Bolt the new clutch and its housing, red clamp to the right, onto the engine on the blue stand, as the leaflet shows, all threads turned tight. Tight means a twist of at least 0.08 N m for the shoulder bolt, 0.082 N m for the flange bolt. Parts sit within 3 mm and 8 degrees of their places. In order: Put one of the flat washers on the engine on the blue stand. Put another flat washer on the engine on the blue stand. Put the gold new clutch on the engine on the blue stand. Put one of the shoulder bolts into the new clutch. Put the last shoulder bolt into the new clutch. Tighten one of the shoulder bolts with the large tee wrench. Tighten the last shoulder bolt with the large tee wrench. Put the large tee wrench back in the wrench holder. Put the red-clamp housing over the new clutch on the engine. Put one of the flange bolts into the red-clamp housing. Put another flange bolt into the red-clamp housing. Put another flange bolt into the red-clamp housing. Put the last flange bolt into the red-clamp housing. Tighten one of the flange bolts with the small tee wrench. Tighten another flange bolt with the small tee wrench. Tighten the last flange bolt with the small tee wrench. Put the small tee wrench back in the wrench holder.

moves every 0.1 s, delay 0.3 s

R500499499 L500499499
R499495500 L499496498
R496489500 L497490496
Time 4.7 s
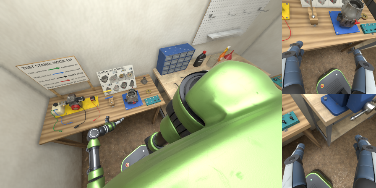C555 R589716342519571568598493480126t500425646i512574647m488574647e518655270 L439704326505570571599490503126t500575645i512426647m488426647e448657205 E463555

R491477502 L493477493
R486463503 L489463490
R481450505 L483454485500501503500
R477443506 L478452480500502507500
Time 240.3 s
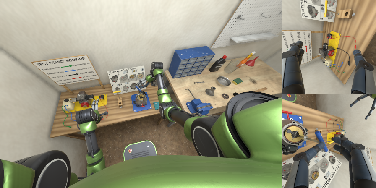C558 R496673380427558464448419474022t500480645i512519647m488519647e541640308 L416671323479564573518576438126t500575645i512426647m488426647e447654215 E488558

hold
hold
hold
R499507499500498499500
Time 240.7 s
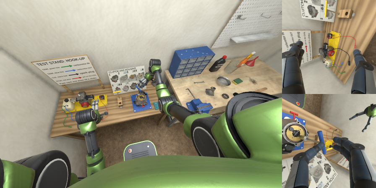C558 R497673380435558452453419465022t500480645i512519647m488519647e540635316 L416671323479564574518577438126t500575645i512426647m488426647e447654215 E488558

R499514499500496499500
R497519497500495499500
R496520495500495499500t500504500i500496500m500495499
R495517494i500495500m500494499
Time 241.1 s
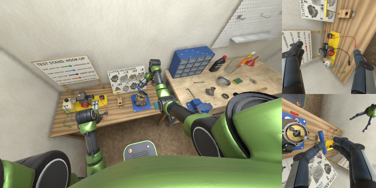C558 R497675380436559451453419464022t500480645i512519647m488519647e539635316 L416671323479564573518576438126t500575645i512426647m488426647e447654215 E488558

R495512494t500505500i500495500m500494500
Rt500505500i500495500m500495500
R498502497t500505500i500495500m500495500
Rt500501500i500499500m500498500
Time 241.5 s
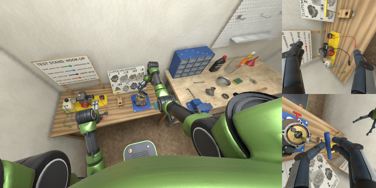C558 R495681379439559448454419462015t500483645i512516647m488515646e538634317 L416671323479564573518576438126t500575645i512426647m488426647e447654215 E488558

R500500498500503500500t500509496i500491496m500490496
R500500497500514500500t500519490i500483492m500482492
R499501495500529500500t500526485i500478489m500476488
R497501492500546500500
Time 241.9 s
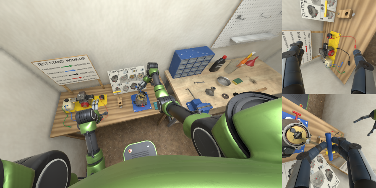C558 R495682379439559448454419462011t500486646i512514647m488514648e538635316 L416671323479564574518576438126t500575645i512426647m488426647e447654216 E488558

R496500490501559500500
R494500489501567500500i500478490m500476488
R492500491500570501500
R491500494500571501500
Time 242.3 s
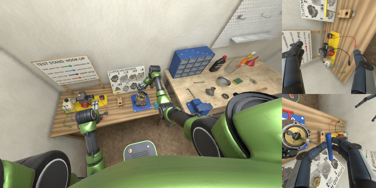C558 R494682378424560473444420481008t500488644i512513646m488513647e540641307 L416671323479564573518576438126t500575645i512426647m488426647e447654215 E488558

R490500496500571501500
R490500499500571500500
R490500500501571501500
R491500503501571501500
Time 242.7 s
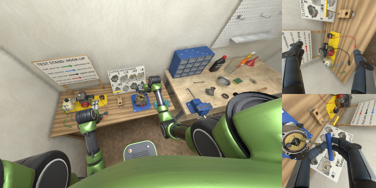C558 R491682378429560537447420527008t500488644i512513646m488513647e543652283 L416671323479564574518577438126t500575645i512426647m488426647e447654216 E488558

R492500504501571500500
R493500506501571500500
R494500507501570500500
R496500508501570500500
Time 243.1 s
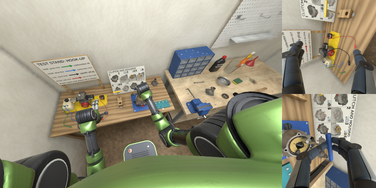C558 R489682380479559578484420557008t500488644i512513646m488513647e541654273 L416671323479564573518576438126t500575645i512426647m488426647e447654217 E488558

R498499507500566500500t500518492i500483493m500481492
R500499505500551500500t500506498i500494498m500493498
R501498502500532501500t500499500i500501500m500501500
R502499500501515501500t500498500i500502500m500502500
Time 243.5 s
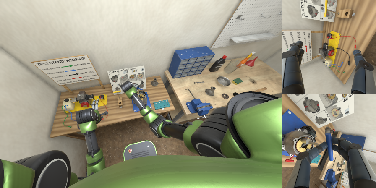C558 R488682383543559569530419550007t500489644i512513646m488513647e527649285 L416671323479564573518576438126t500575645i512426647m488426647e447654216 E488558

Rt500497500i500503500m500503500
Rt500497500i500504500m500503500
R501498498t500497500
R498495497m500503500
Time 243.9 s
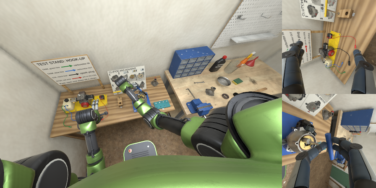C558 R489682383566558548547419535013t500486645i512515647m488516647e517641296 L416671323479564573518576438126t500575645i512426647m488426647e447654215 E488558

R495491495500499500500
R494483494500493500500m500501499
R496477492500485500500t500499500
R500478490499470500500t500498501
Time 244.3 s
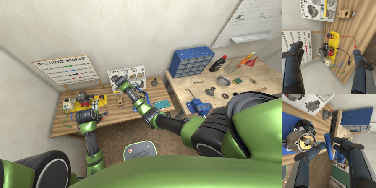C558 R488681382565558548547419535019t500483645i512518647m488519647e516641296 L416671323479564573518576438126t500575645i512426647m488426647e447654216 E488558

R504483488499457500500t500498501
R508491487500444500500
R512496487500436500500t500499500
R514498489500432500500
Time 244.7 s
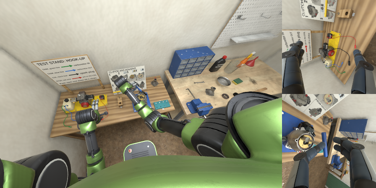C558 R487675380553559561538419545020t500482645i512519647m488519647e519644292 L416671323479564573518576438126t500575645i512426647m488426647e448654215 E488558

R515499491500430500500t500499500
R515499494501429500500
R515499497501429500500
R515499500501429500500
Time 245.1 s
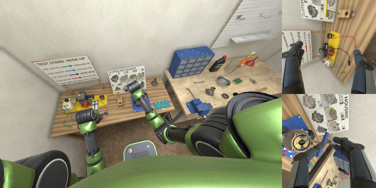C558 R489673377498560580498420560022t500480645i512519647m488519647e535653278 L416671323479564574518577438126t500575645i512426647m488426647e447654216 E488558

R514499503500429500500
R514499506500429500500
R513499509500429500500
R511498511500429500500
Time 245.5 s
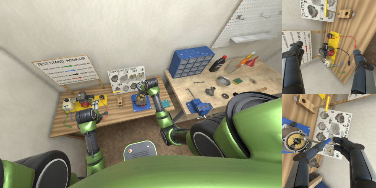C558 R493674377434560546451420534022t500480645i512519647m488519647e543654278 L416671323479564574518576438126t500575645i512426647m488426647e447654216 E488558

R508498511500431500500
R505497510500441500500
R503498507500455500500
R501498503500473500500
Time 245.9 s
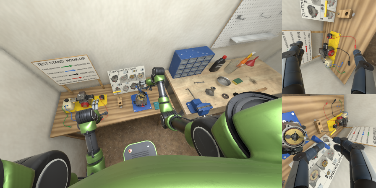C558 R496674379421559483442419488022t500480645i512519647m488519647e542644302 L416671323479564573518576438126t500575645i512426647m488426647e447654216 E488558

hold
hold
hold
hold
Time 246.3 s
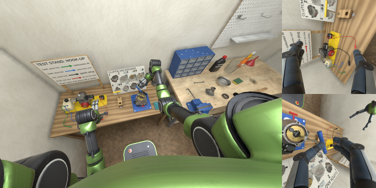C558 R497673380434559453452419467022t500480645i512519647m488519647e540636314 L416671323479564573518576438126t500575645i512426647m488426647e447654215 E488558

hold
R499507500501497500500
R499514500501495500500
R497519499501493500500
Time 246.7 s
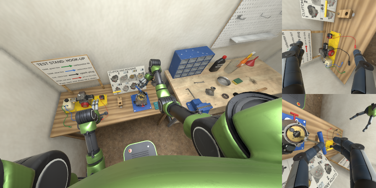C558 R497673380435559452452419466022t500480645i512519647m488519647e539635316 L416671323479564574518577438126t500575645i512426647m488426647e447654216 E488558

R496519497500494500500t500504500i500495500m500496500
R495516495500496500500t500505500m500495500
R495512494i500495500m500495500
Rt500505500i500494500m500495500
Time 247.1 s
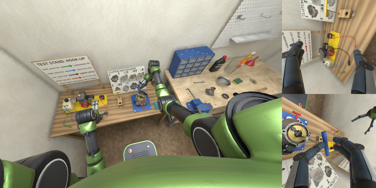C558 R496678380438559449454419462022t500480645i512519647m488519647e539634316 L416671323479564573518576438126t500575645i512426647m488426647e447654215 E488558

R498503497t500505500i500494500m500495500
Rt500501500i500499499m500499500
R500501498500503500500t500509496i500491496m500492497
R499501497500514500500t500519490i500482491m500484492
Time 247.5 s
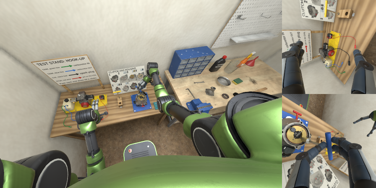C558 R495682379439559447455419461011t500486646i512514648m488514647e538634316 L416671323479564574518576438126t500575645i512426647m488426647e447654215 E488558

R499501495500529500500t500526485i500476488m500478489
R497500492500546500500t500524486i500477489
R496500490500559500500m500478490
R494500489500567500500t500523487
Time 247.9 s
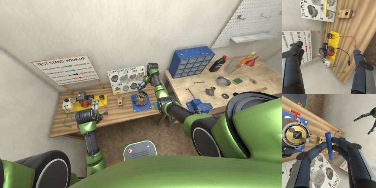C558 R494682379435559452452419465008t500488644i512513646m488513646e538635315 L416671323479564573518576438126t500575645i512426647m488426647e447654215 E488558

R493500491500570500500
R491500493500571501500
R490500496500571501500
R490500498500572501500
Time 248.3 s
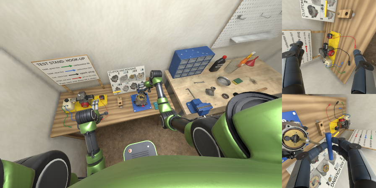C558 R492682378420560504440420502008t500489644i512513646m488513646e542648296 L416671323479564574518577438126t500575645i512426647m488426647e447654216 E488558

R491500500500572501500
R492500502501571501500
R493500504501571500500
R493500506501571500500
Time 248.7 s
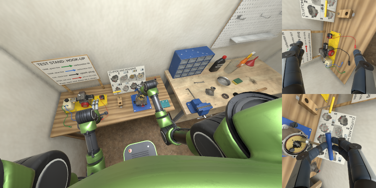C558 R489682379449559562461420545008t500489644i512513646m488513646e543654275 L416671323479564574518576438126t500575645i512426647m488426647e447654216 E488558

R494500507500571501500
R496500508500570501500
R498500507500567501500t500517491i500482492m500482492
R499499505500551500500t500506498i500494498m500494498
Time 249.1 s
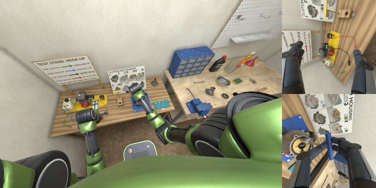C558 R488682381511559580507419558007t500489644i512513646m488513646e536653277 L416671323479564573518577438126t500575645i512426647m488426647e447654217 E488558

R501499502500533500500t500499500i500501500m500501500
Rt500498500i500502500m500502500
R502499499500506501500t500497500i500503500m500502500
Rt500497500i500503500m500502500
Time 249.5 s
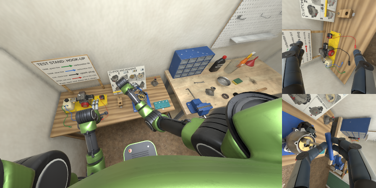C558 R489682383561558554543419539009t500488644i512513647m488514647e520644293 L416671323479564573518576438126t500575645i512426647m488426647e447654216 E488558

R501498499t500497500m500502500
R498495498i500503500
R496491496500498500500
R495483493500493500500i500501500
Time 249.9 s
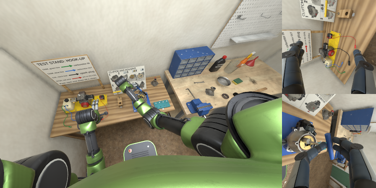C558 R489682383565559548547419535016t500484644i512517647m488518647e516641296 L416671323479564574518577438126t500575645i512426647m488426647e447654216 E488558

R496477491500485500500
R500478489500471500500
R504483488500457500500t500498501
R508491487500444500500
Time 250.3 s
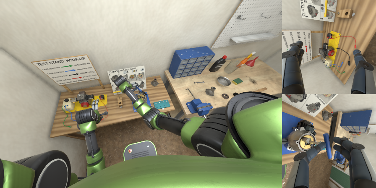C558 R487678381561559552544419539019t500483644i512519647m488518647e518642294 L416671323479564573518576438126t500575645i512426647m488426647e447654215 E488558

R511495488500436500500t500497501
R514498489501432500500
R515499491501430500500
R515499494501429500500
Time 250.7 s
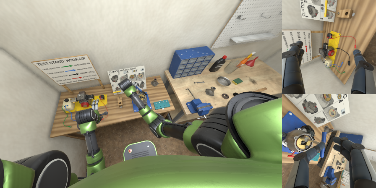C558 R488674378522560577516420557021t500481645i512519647m488519647e531651281 L416671323479564574518577438126t500575645i512426647m488426647e447654216 E488558

R515499497501429500500
R515499500501429500500
R515499503501429500500
R514499506501429500500
